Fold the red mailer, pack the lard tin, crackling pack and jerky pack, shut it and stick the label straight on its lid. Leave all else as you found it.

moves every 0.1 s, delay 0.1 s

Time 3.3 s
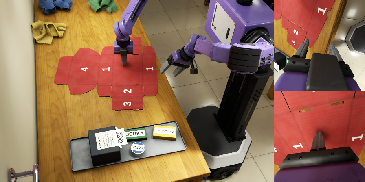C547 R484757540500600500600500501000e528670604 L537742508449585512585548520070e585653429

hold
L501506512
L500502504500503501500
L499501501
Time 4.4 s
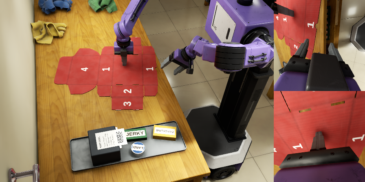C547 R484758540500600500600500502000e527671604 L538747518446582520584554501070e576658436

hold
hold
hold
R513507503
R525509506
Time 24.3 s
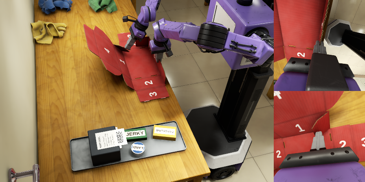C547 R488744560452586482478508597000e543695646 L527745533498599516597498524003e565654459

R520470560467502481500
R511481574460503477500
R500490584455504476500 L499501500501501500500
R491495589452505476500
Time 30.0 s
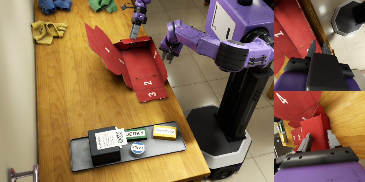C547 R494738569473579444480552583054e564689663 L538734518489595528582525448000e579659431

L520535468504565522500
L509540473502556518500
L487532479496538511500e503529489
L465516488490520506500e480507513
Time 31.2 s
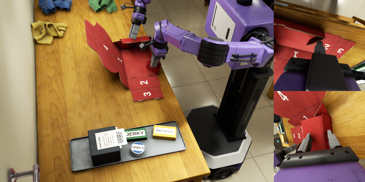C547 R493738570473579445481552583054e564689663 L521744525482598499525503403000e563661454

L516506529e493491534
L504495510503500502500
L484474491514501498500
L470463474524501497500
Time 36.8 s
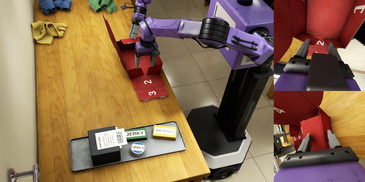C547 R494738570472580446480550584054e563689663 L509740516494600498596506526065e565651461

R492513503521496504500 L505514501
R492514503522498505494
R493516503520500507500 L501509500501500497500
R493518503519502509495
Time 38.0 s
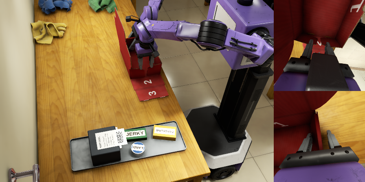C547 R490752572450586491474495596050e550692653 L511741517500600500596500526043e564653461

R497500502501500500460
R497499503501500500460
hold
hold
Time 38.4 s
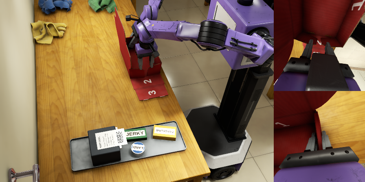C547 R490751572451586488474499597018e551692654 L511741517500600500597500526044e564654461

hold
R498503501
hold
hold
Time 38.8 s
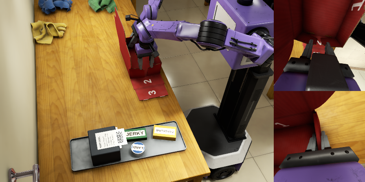C547 R490752572451586488474498597016e551692654 L511741517500600500597500526044e564654461

hold
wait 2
R498507501504500501508
R498511501
R498514501
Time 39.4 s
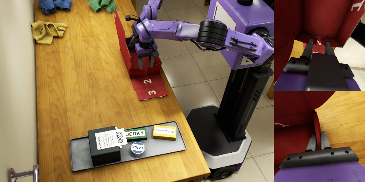C547 R490752573450586489474498596017e551692654 L511741517500600500596500526044e564654461

R498515501503501501508
R498519501
R498523501
hold
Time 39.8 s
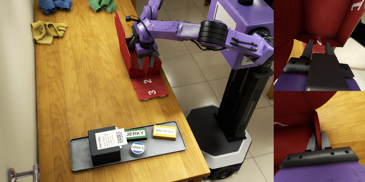C547 R489753573450586489473497596018e551692654 L511741517500600500596500526044e564654461

R498523501
hold
R498521501
R498513500
R498506500
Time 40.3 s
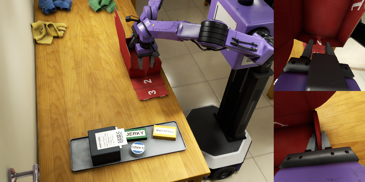C547 R490753573450586489473497596018e551692654 L511741517500600500596500526044e564654461

R498504500
hold
hold
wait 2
R498503500502501501510
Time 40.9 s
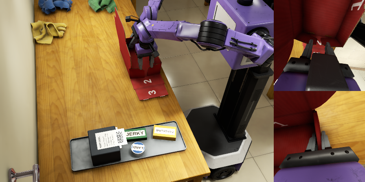C547 R490753573450586489473497596018e551692654 L511741517500600500596500526044e564654461

hold
R498503499
R498502499
hold
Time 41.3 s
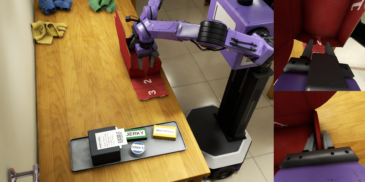C547 R490753573450586490474496596028e550692653 L511741517500600500596500526044e564654461

hold
R498501499
R498499499
R498498499
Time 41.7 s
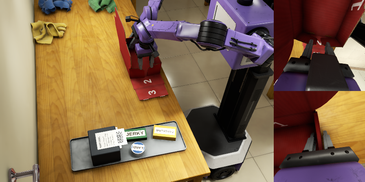C547 R489752573450586491474495596028e550692653 L511741517500600500596499526043e564654461

L500508500
hold
R498500501500500501472
hold
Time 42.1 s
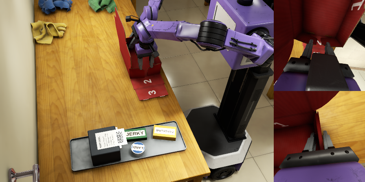C547 R489752572450586491474495597019e550691653 L511741516501600500596499526043e564654461

hold
hold
hold
hold
hold
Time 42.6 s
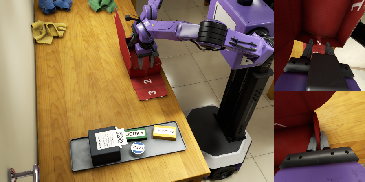C547 R489752573450586489474497597013e551691654 L511741517501600500596499526043e564654461

hold
R499507499503500501508
R499511499
R499515499
R500518499501500500508
R500523499
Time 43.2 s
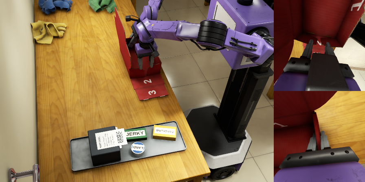C547 R489752573449586491474495596015e551691654 L511741517500600500596500526043e564654461

R500526499e499511498
R500526499
hold
hold
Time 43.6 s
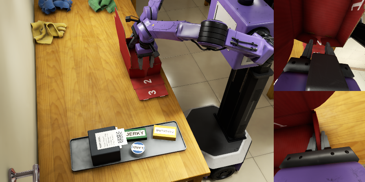C547 R489753573450586490474496597015e550692653 L511741517500600500596500526043e564654461

R498521499
R498512499
R498503498
R498501498
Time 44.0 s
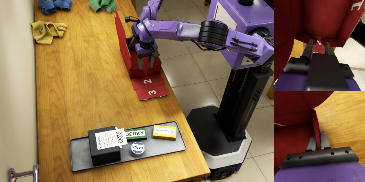C547 R490754573452587491474496597015e550692653 L511741517500600500596500526043e564654461

hold
hold
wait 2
R498500498501499503492 L501493497501502502500e504496491
L501479493503506507460e513489479
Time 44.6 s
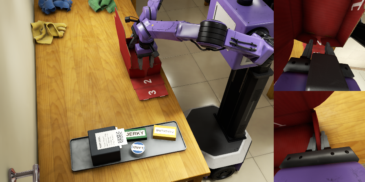C547 R490754573452587491474496597015e550692653 L511741517501600500596499526043e564654461

R499501498 L503474482510517519460e529486448
R500501500502500503504 L506475472516528532471e547493418
R501501500503501503500 L511483461522536542500e564515394
R501502500503502502500 L514489456524540546500e579542386
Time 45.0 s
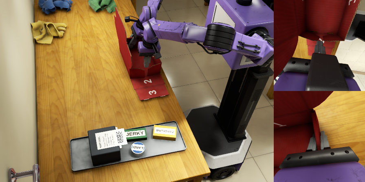C547 R489753573451586489474498596014e551692654 L511735510480597512598519509000e576651440

R501502500 L515495456522537543500e583560400
R501502501 L514500458519532537500e580568423
R501502502503502502500 L511504460516526532500e575566445
L508509460513522527500e568563462
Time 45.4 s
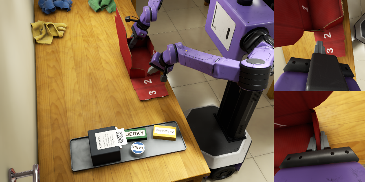C547 R490753572451586489474497597014e551692654 L516733497453575546578560483000e601670413

R500503502502502502500 L507514459511519524500e558559476
R500502501503502502500e498502499 L506518458510517522500e551551485
R500502501 L506521457509516521500e543542493
L507529455509515520500e533535497
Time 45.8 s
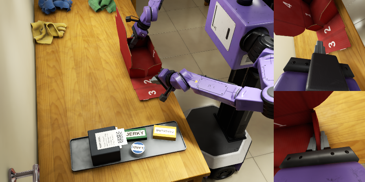C547 R490753573451586490475497597014e551692654 L518736487448557564559578478000e615684407

R500502501503502502500 L507536454509515520500
R499502501499502501500 L506535462508512517500
R499503502492502499500 L502525479506508512500
R498503504485502498500 L500513496503504507500
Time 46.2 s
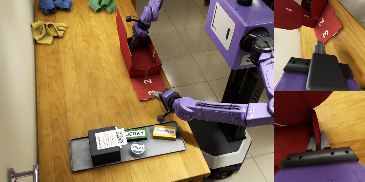C547 R490753573451586489476498597014e552692655 L521747472450539577537590478000e623695407

R498502505479501497500 L498507508
R498502505480501497500 L495504521
L490504537
L486503551e472512506
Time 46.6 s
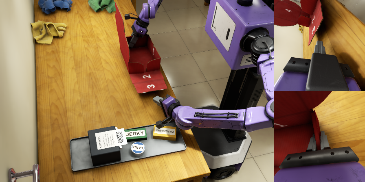C547 R490753574454586476478515596013e557692658 L521750473450536579532592479000e621696407

L484502560e467517509
R499502500502499502500 L484498559498500501500e466514510
R500502498509499504500 L486490551496500503500
R500502497516499505500 L487485541491501505500
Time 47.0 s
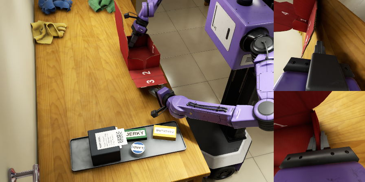C547 R490753574455585472478520596013e558691660 L516751490451536579533592478000e611700409

R500502497521499506500 L487483534486501508500
R500502497519500506500e478504483 L486485531481502510500
R500502496512499505500 L486488531479503512500
L485490535479503512500
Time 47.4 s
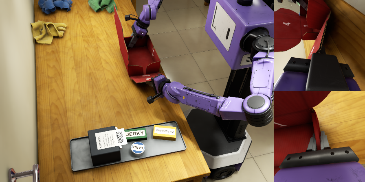C547 R489753575451586488477501597014e554692656 L511746501449545573526589463000e598688412

L484495537481502512500
L487498518485501508500
L492493503490500505500
L496487495495499503533
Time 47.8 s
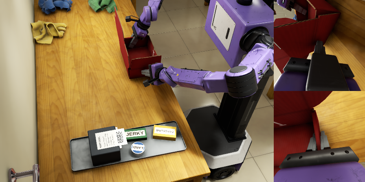C547 R490754574452587491477497597014e551692654 L507744512446552566514583446000e583666425

L498484494
L498485500498500500540
L497488509496500499533
L496490518490500497533
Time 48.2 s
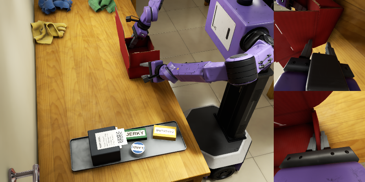C547 R490753573451586491477497597014e551692654 L507740510445553564513582444055e584661426

L495493523482500496500
L495497521474500494500
L495501516467500493500
L496505510466500493485
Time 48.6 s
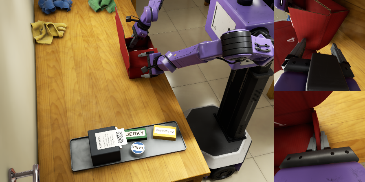C547 R490753573451586491477497597014e551692654 L506738516448564556516572432088e579645443

L498508505468499493500
L499512502471499494470
L500514499475500495500
L500512499481500496500
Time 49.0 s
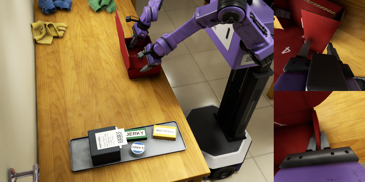C547 R490753573451587491477497597014e551692654 L505740518454584527521540411056e579631478

L500508499e499502522
Le496504502
Le494505488
Le492506481
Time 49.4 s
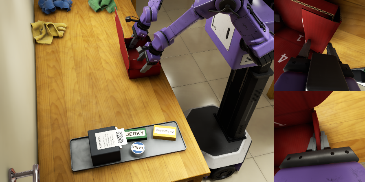C547 R490754573452587491477497597014e550692653 L505742519456588517522529407056e579631483

Le491508476
R499501501 L501503499499500499489e490510471
L500506498495500500500e490509484
L499511497490500501492e493507508
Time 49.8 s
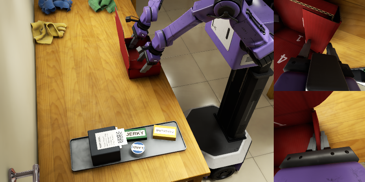C547 R490754573451587491477497597014e551692654 L505742518456589516522528407047e577634475

L498517496484499502500e495505534
L497523496481499503500e497507549
R498501500502500504500 L497522496484499503500e494510536
Le490512506
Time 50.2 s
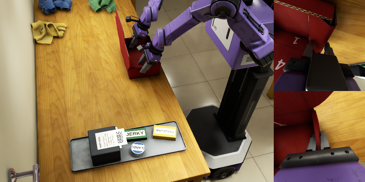C547 R491753573451587491477497597014e551692654 L505746518455589504523516404040e576635483

L499507498495500501500e485513478
R498501500 Le482517461
L499503499498500500504e481520457
L498509497493500501500e483520479
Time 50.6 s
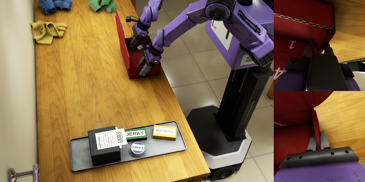C547 R490753573451587491477497597014e551692654 L504749517453588495523507403041e571640478

L496515496487500502506e486517506
L497514496487500502500
hold
L499504498496500501500
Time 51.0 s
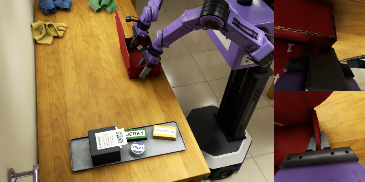C547 R490753573451587491477497597014e551692653 L504752516452586486523497403050e567644480

L500500497499500501460
L500498497500500500460
L500498497499500500460
L500500496498500500490
